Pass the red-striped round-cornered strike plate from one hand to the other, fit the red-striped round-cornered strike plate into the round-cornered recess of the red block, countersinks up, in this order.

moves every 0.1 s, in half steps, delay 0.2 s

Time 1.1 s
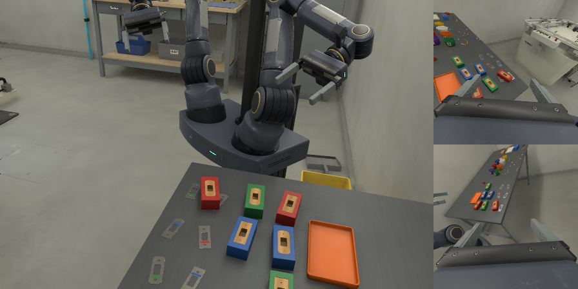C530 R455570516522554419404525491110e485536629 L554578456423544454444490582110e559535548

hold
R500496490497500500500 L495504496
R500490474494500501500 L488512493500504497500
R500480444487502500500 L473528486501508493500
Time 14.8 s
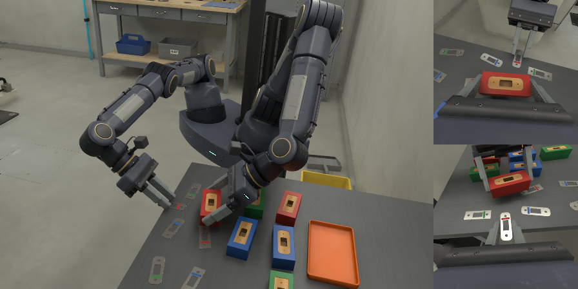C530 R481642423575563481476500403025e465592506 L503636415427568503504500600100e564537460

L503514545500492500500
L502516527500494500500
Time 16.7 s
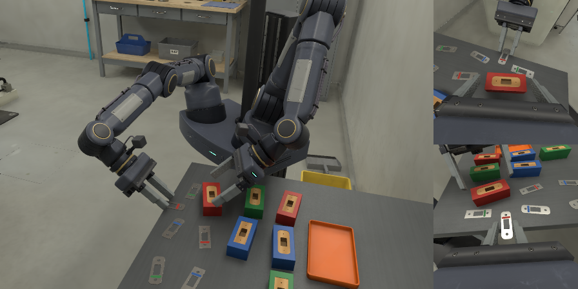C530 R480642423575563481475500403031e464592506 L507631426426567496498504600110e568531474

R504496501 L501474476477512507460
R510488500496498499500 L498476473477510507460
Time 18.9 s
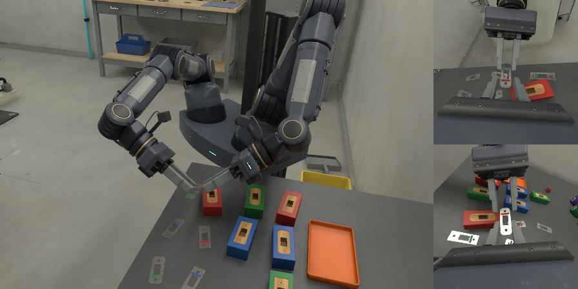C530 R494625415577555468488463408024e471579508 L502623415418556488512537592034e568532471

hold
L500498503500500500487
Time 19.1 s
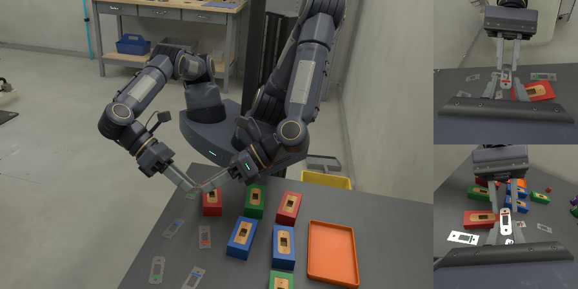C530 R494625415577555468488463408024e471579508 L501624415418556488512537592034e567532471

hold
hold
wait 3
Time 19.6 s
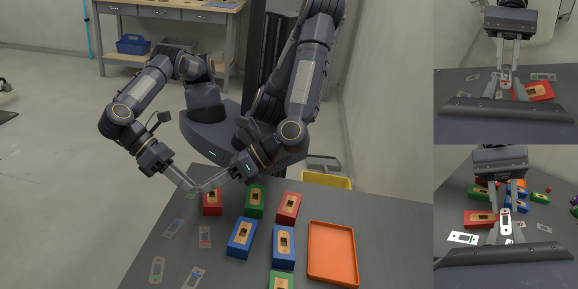C530 R494625415577555468488463408024e471579508 L501624415418556488512537592033e567532471

hold
hold
R500498503500500500526
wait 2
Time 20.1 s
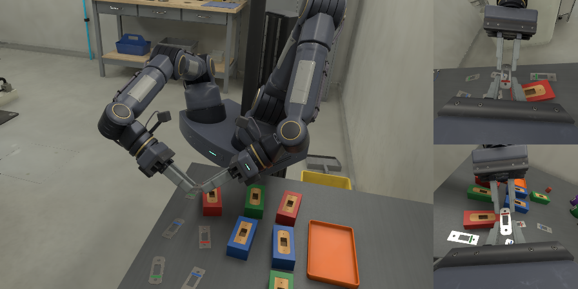C530 R494625415577555468488463408024e471579508 L501624415418556488512537592024e567532471

hold
hold
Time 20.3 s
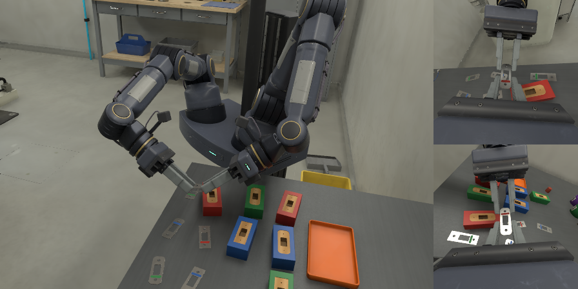C530 R494625415577555468488463408031e471579508 L501624415418556488512537592024e567532471

hold
R493494505
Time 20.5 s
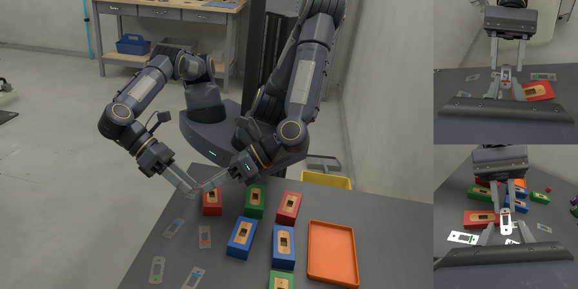C530 R494625415577555468488463408050e471579508 L501624415418556488512537592024e567532471

R481488511
R460474519 L499498504501496498500
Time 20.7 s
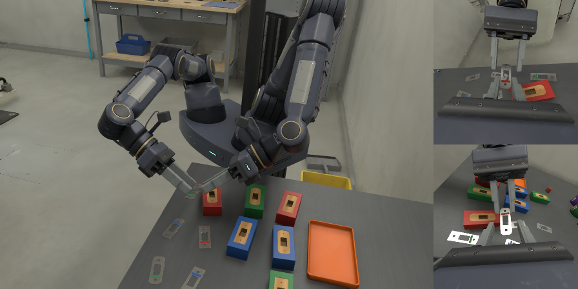C530 R494625415577555468488463408050e471579508 L501624415418556488512537592024e567532471

R434458529 L498500506504490498500
R413446536 L498502509511478496500
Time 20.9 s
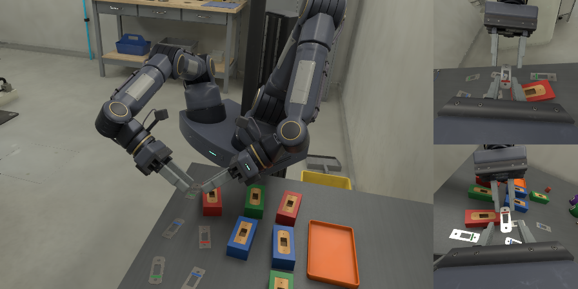C530 R492624416577555468488463408050e470578509 L501624415418556488512537592024e567532471

R408444537 L496506512517462491500
R424452532 L495508516523448487500
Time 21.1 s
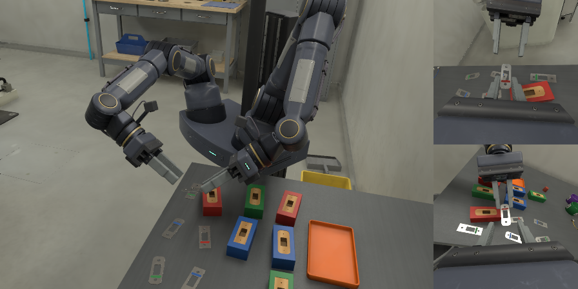C530 R484619419577555467488463408050e467576510 L501624415419557486508535593024e568532472

R447468522 L498510522525438487500
R472480513 L501510524526430490500
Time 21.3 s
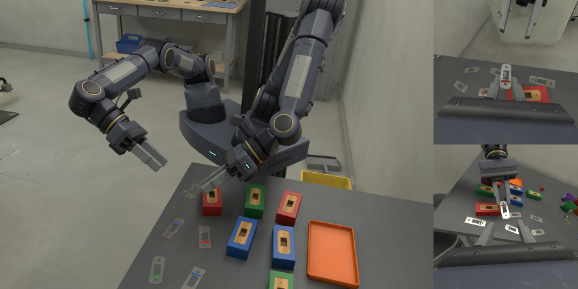C530 R475613422577555467488463408050e462575513 L500625416424562478495528596024e568531475

R489492507 L502510527523426493500
L502510530518428496500
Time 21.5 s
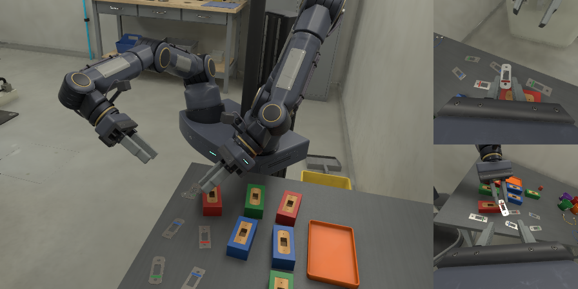C530 R470611424577555468488463408050e459575514 L500626418433567468475520595024e569529480

L505506532514432498500
L507504533510432500500
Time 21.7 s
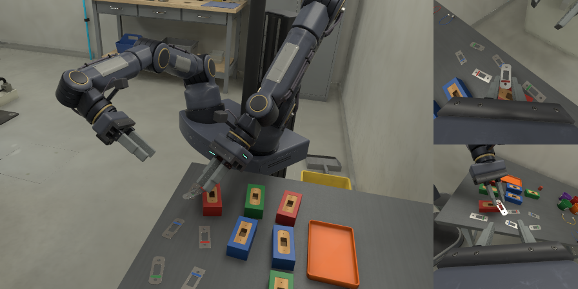C530 R469610424577555468488463408050e458576514 L500628421445572457451513586024e571528483

L509504537505428504500
L512504543502424507500
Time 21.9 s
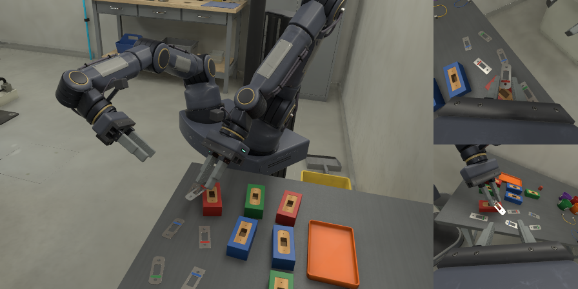C530 R469610424577555468488463408050e458576514 L501628424456574449432510573024e572528485

L514500547498424509500
L516498551495428509500
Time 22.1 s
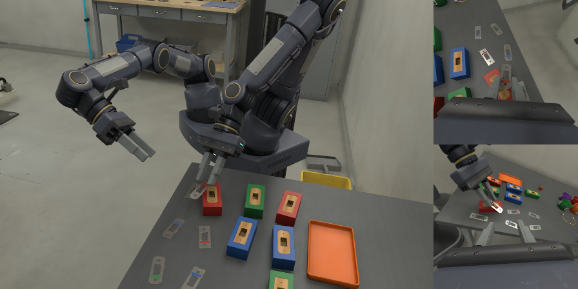C530 R469610424577555468488463408050e458576514 L502629428469574441416508553024e571529483

L516498548493436509500
L513498541492448507500
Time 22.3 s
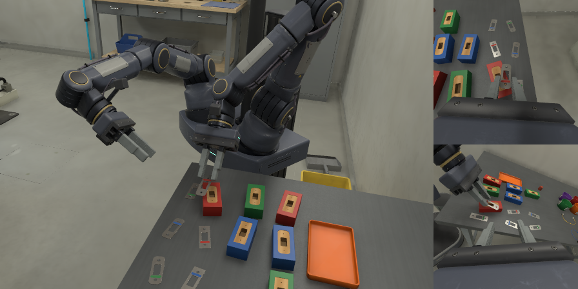C530 R469610424577555468488463408050e458576514 L503629432484573434404505529024e568529479

L509498527493466505500
L505498517496482505500
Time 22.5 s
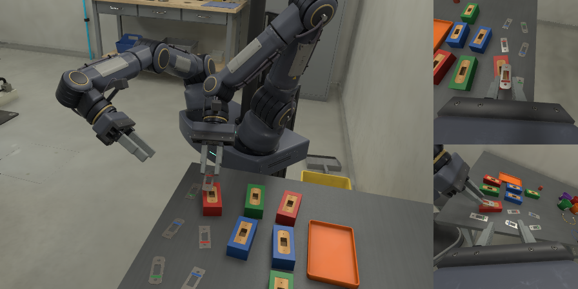C530 R469610424577555468488463408050e458576514 L505629437496571430400502508024e562530475

L504498508499492502500
hold
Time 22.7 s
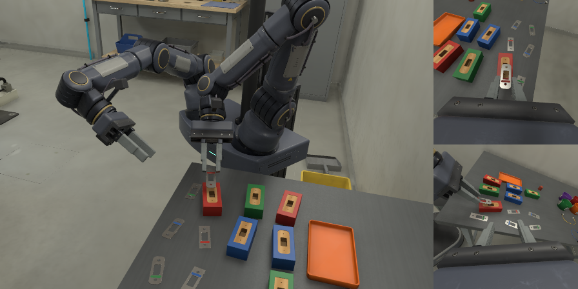C530 R469610424577555468488463408050e458576514 L506629439502569428400500498024e558531472

hold
hold
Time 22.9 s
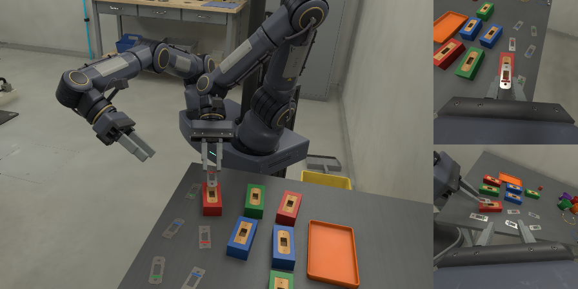C530 R469610424577555468488463408050e458576514 L506628440503569428400500496024e557531472

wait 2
R501498506
hold
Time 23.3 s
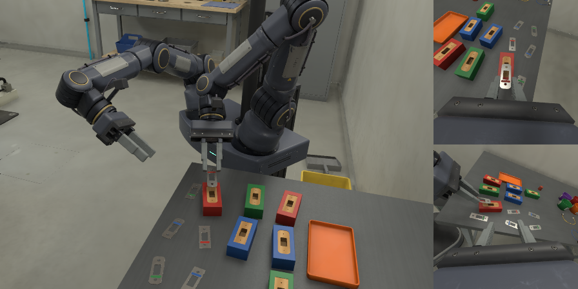C530 R469610424577555468488463408050e458576514 L506629440503569428400500496024e557531471

R502498504
hold
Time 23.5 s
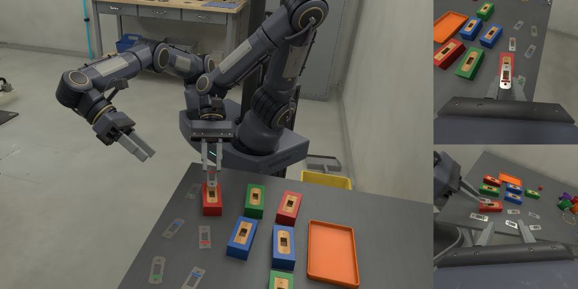C530 R469610424577555468488463408050e458576514 L506629440503569428400500496024e557531471

hold
L501502496
L501506488
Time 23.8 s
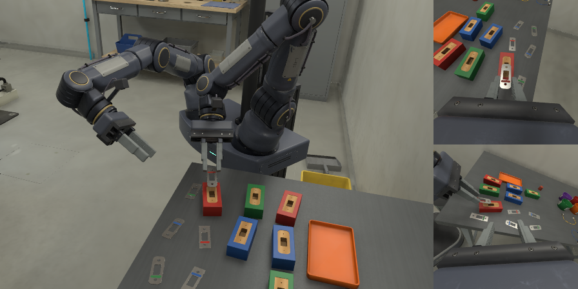C530 R469610424577555468488463408050e458575514 L506629440503569428400500496024e557531471

L502512478
L502514471
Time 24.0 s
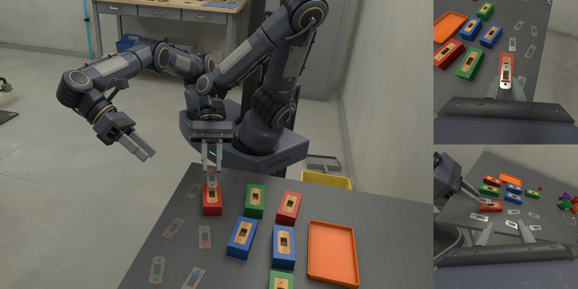C530 R469610424577555468488463408050e458575514 L506629439503570428400500496024e556531471

L502514471
L501512476
